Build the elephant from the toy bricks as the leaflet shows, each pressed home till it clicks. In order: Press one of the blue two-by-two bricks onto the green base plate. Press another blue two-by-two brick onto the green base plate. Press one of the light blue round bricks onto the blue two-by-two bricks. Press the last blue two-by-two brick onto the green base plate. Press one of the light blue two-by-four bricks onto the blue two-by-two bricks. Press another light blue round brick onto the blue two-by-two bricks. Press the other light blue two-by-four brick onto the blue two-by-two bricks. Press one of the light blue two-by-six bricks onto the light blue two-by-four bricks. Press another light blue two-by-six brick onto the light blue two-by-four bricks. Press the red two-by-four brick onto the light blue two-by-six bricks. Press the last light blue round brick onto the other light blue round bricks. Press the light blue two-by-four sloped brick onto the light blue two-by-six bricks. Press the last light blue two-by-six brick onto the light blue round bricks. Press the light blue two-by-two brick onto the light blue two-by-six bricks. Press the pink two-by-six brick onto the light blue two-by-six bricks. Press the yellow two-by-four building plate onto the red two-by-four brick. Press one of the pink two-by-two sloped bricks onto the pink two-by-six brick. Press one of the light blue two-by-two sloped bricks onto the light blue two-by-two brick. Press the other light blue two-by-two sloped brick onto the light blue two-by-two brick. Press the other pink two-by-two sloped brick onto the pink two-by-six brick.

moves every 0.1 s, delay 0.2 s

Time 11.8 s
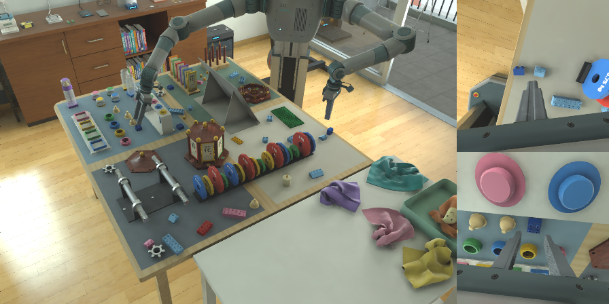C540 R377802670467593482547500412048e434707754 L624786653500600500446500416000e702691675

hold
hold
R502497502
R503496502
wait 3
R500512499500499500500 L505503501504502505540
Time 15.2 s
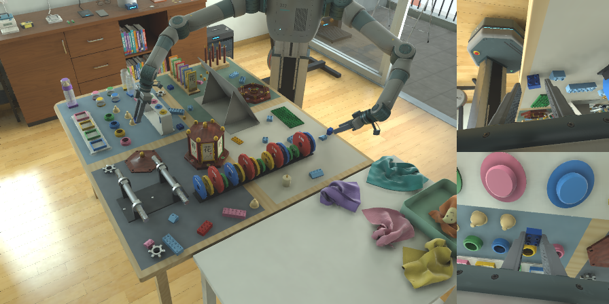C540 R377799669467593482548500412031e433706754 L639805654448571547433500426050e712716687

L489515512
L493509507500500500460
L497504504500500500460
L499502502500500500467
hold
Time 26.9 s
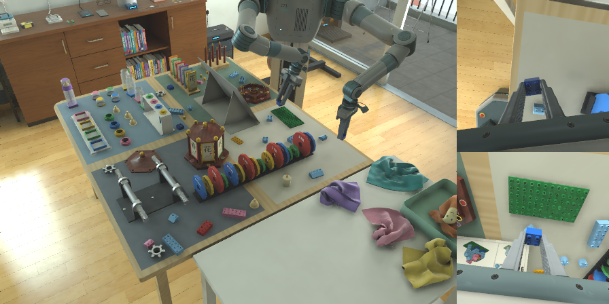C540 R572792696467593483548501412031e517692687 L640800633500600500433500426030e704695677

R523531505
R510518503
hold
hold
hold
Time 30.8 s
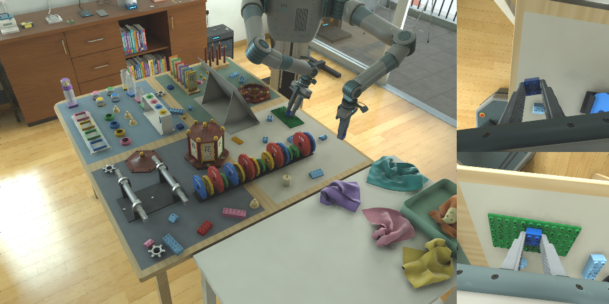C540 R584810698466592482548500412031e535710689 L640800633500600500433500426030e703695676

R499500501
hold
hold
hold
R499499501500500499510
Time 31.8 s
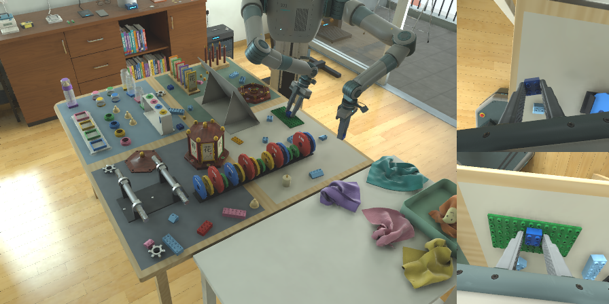C540 R584810698467593482548500412041e534710689 L640800633500600500433500426030e703695676

R489463500500506499500 L494496508500501500500
R476450499501513498500 L486493516500502500500
R459443496501522497500 L472488530500504500500
R445442495501530497507e432458501 L459486544500505500500
R437442494501535496500e420458508 L449486556500507500500
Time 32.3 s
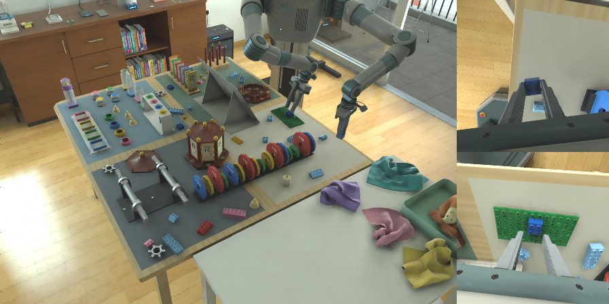C540 R582801698467593484543500410041e529704687 L639799634500600500433500426030e703695676

R434442494501538496500 L444488562500508500500
R434442493501538495500 L442492566500508500500
R435442493500538496500 L441494566500508500500e458506481
R435443492499538496500 L441498567501508500500e450509480
R436443492499538496500 L441500567501509500500e443511480
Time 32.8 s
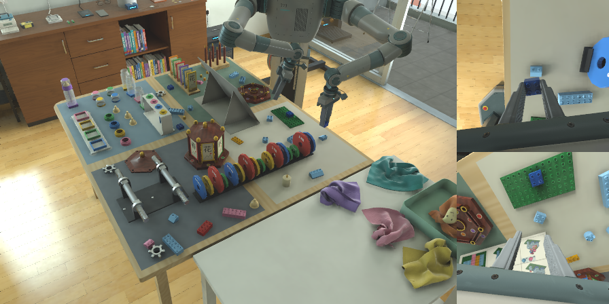C540 R558777695469595500498500400048e498687691 L619794655500600499426499433030e696694672

R435443492498538496500 L441504567501509500500
R435443491498538496500 L440506566500508501500
R434447491497539496500 L441509566500508501500
R433454490497540497500 L442511565500508501500
R428468489496542497500e447489559 L445513562500508500500
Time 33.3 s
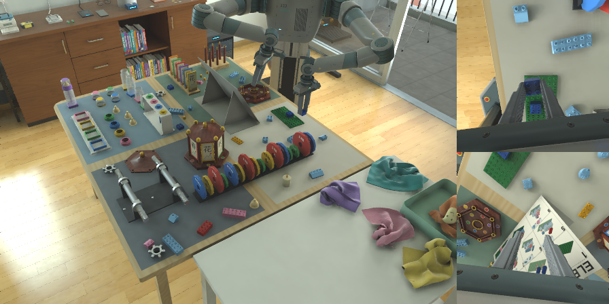C540 R531754691480597513446500416048e466672709 L595795682500600500419500442030e673699665

R423482487495545498500e452497559 L449515557500507500500
R419493485495548498500e456504559 L462516543501505500500
R417499485494549499500e463508555 L475516529500504501500
R419507484494548500500 L489512515
R422516484494546501500 L497506506500501501500
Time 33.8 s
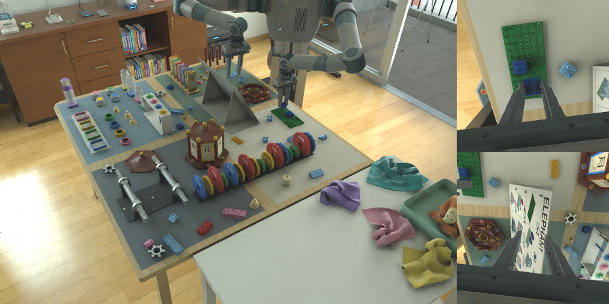C540 R498742685495599515405500469048e440669738 L572802707500600500413500451030e640712665

R427531485494543501500 L500502502
R430543487494540502500
R432552487495538503500
R433556487495538504500e493523514
R434557487495538504500e496523507
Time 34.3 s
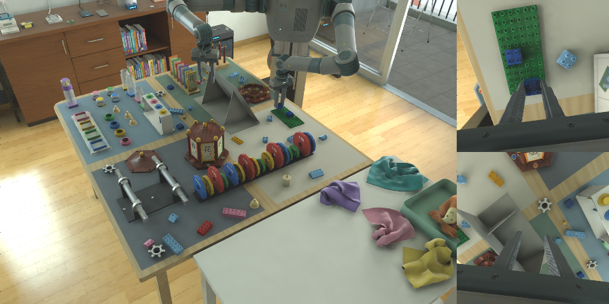C540 R466752679503600508405501531048e432677753 L570804709499600500412499452030e639714665

R435558487495537504500e499521501
R441560489496533504500
R450564490497528504500
R467569494498519504500
R484571496
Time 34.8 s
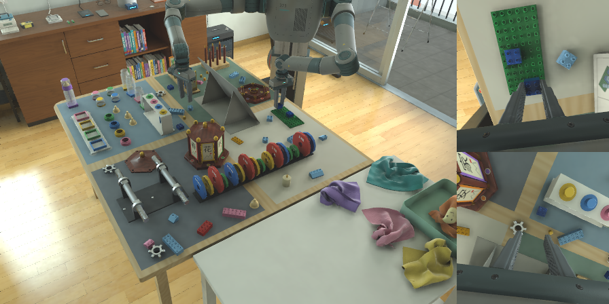C540 R440776674502600502433500574048e431686754 L570804709499600500412499452030e639714665

R496561499
R501545499
R503525500
hold
hold
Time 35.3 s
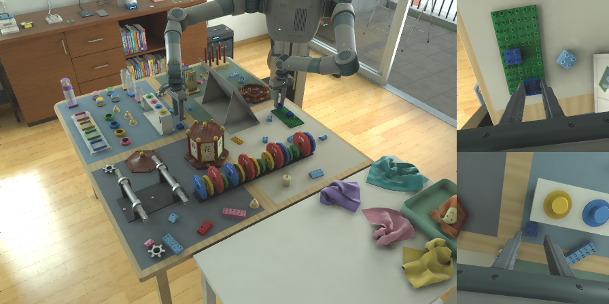C540 R433799672499600501443499582048e433695750 L570804709500600500412499452030e639714665

L501499501
hold
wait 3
R503498500 L502500500
hold
hold
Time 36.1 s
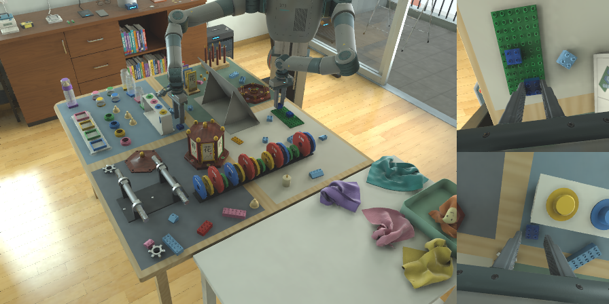C540 R433802672499600500443499582048e434697749 L570804709500600500412499452030e639714665

hold
hold
R501512501499497499500 L502505501
R501524501499495499500 L502511501
R500531501500495499500 L502514501500500499500
R500527500500497500500 L501513501
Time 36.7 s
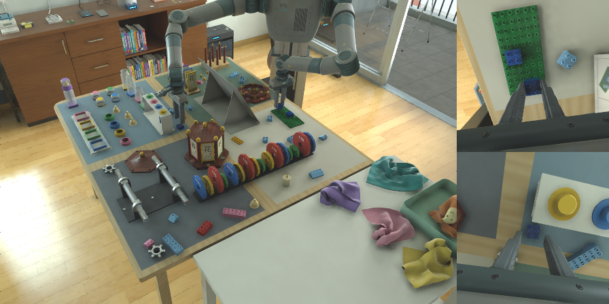C540 R434804672500600500441500581048e434699749 L570805709500600500412499452030e639715666

R501517500 L501510501
R502507501500499500460 L501509501
R501500501499500500460 L501508501
R501498501499501500460 L501508501
R501498501500501500490 L501510501
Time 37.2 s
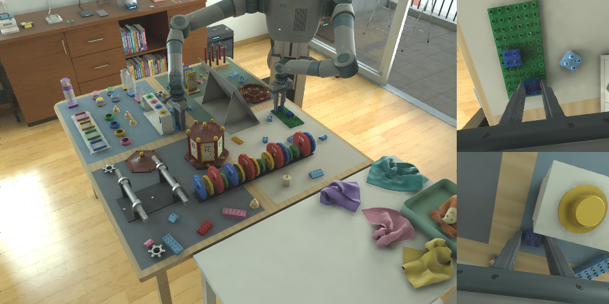C540 R434813672500600500438500579046e436703747 L570810709501600500412500452030e639717666

R501499500500500500490 L501512501
R501498500500500500490 L501509501
R500497500 L501501500
R500491501 L501499501
R501485501
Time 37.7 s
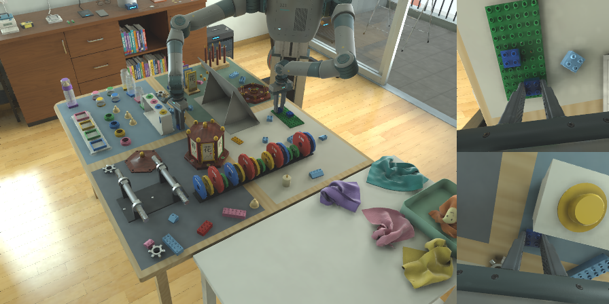C540 R434813672500600500439501579031e436703747 L570811709500600500412500452031e639719667

R501474501e497484500
R502466501e496482502
R501467501
R502474502
R501484501
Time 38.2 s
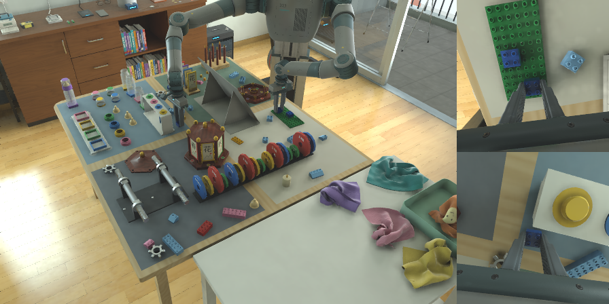C540 R433806672500600499439501579031e434698749 L570811709500600500412500452030e639719667

L501499500
hold
hold
hold
R501489501 L501498501500500501510
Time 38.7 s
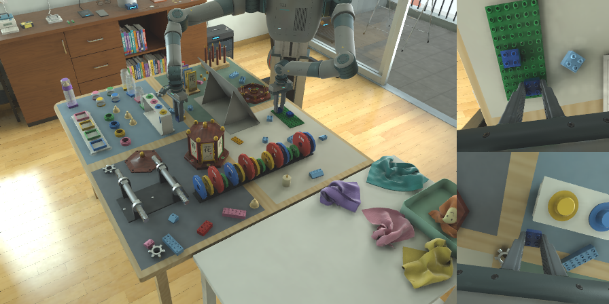C540 R433800672500600499439501579031e433695750 L570811709500600500412500452030e639719667

R501477501501500501500
R502457501 L501498501
R505440501501498501500 L501497501
R519432504500490500500 L501490501
R534432506500480500500 L501480499
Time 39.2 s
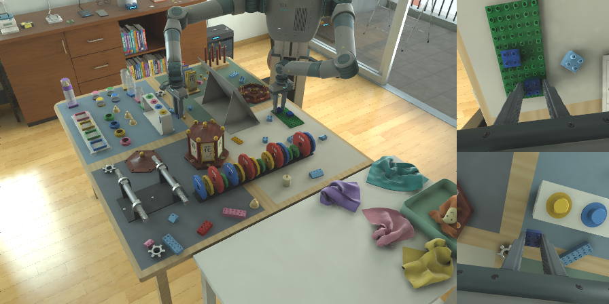C540 R434789672499600500439500579031e432691752 L570811709500600500412500452040e639718667

R551438509500470500500 L502466490
R562442510501464500500 L503455477
R569445512501460499500e502475497 L505452457
R572446512501459499500 L506455441e526453489
R573446513501458499500 L507459430e531454491
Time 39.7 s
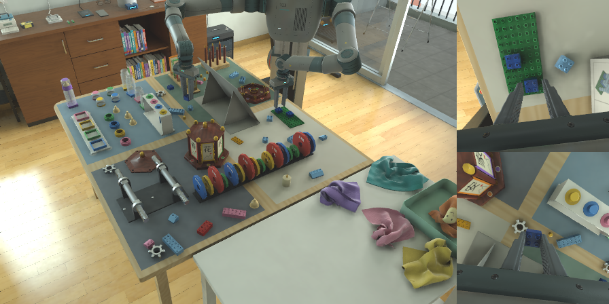C540 R452764675499600499413500550031e430681756 L571798703500600500412500452040e643708664

R573447513501458500500 L507462425
R574452513501457500500 L507465423
R577460513501455499500 L507469421
R581473513501453499500 L507472420
R585486514501450499500e524487457 L507475418
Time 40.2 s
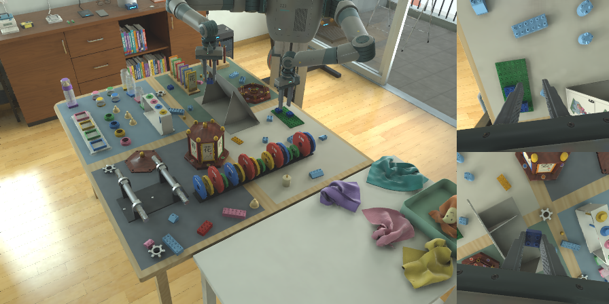C540 R478745679499600499400499498031e432673752 L573784676500600500412500452040e653694661

R587497515501449499500 L507478418
R586506515501450499500 L508482418
R581521514501453499500 L508486421e489496499
R575537513500457499500 L508491426e484500499
R570550512500460499500 L506495441e482500499
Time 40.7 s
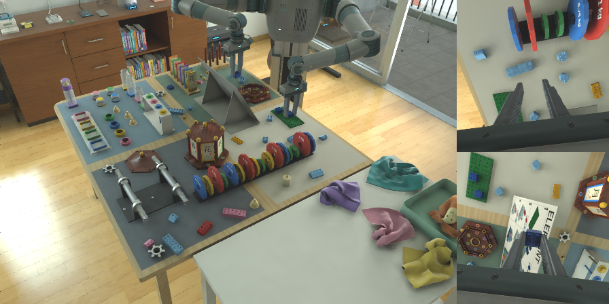C540 R515742685499600500429499430031e445668731 L576775639500600501412500452040e656688661

R566557512500461499500 L504499459
R565559512500462499500 L502500478
R565560512500462499500
R565560512499463499500e554542457
R565560512499463499500e558540460
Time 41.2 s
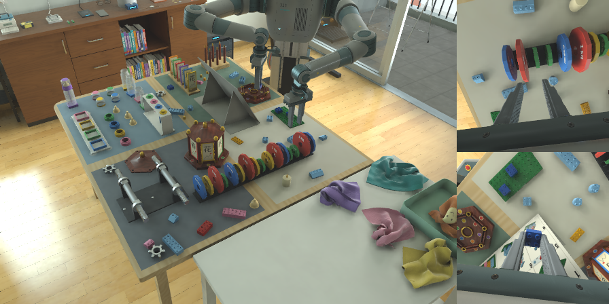C540 R540762689500600500472500404031e458677714 L577774622500600501412500452040e652688661

R564560512499463499500
R563560512500463499500
R559559511500465499500
R553556509500469499500
R537546507499478499500
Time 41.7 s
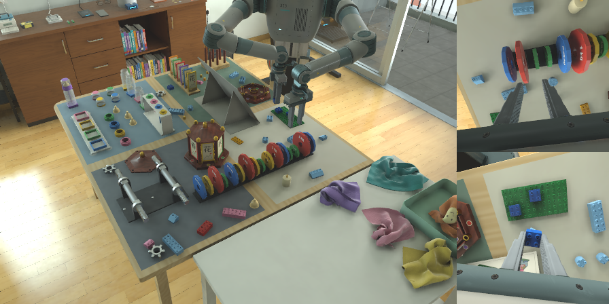C540 R566787693500600500524500403031e482694698 L577774622500600500412500452040e652688661

R522534505499487500500
R509520503
hold
hold
hold
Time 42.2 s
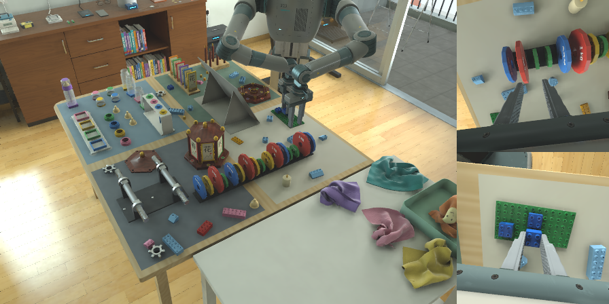C540 R578803695500600500548500412031e498707693 L577774622500600500412500452040e652688661

hold
hold
R499499501
R498499501 L499499502
hold
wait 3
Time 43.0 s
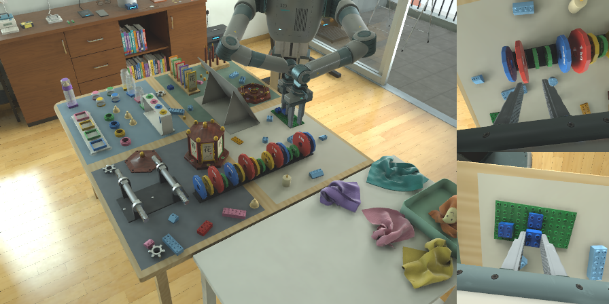C540 R578804695500600500548500412031e498708693 L577774622500600500412500452040e651688661

R499506501
R499512500
R500515501
R501513501
R501511502
R501509501
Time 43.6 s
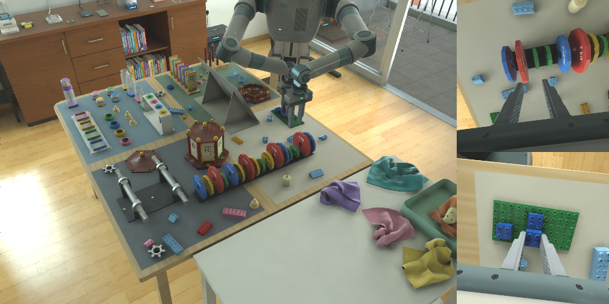C540 R578808695500600500548500412031e499710694 L577774622500600500412500452040e651688661

R500508501
R500508501
R500509501e501504501
R500511501e501505501
R500505501
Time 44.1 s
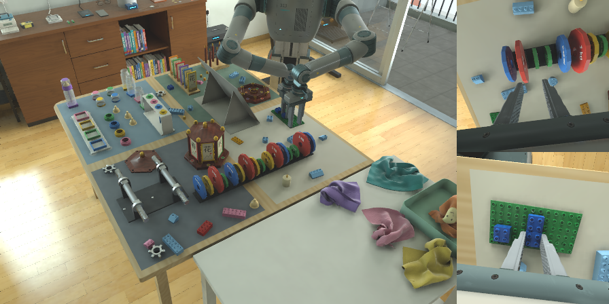C540 R578811695500600500548500412031e499713694 L577774622500600500412500452040e651688661

R500501501
R500500501 L500499500
hold
hold
hold
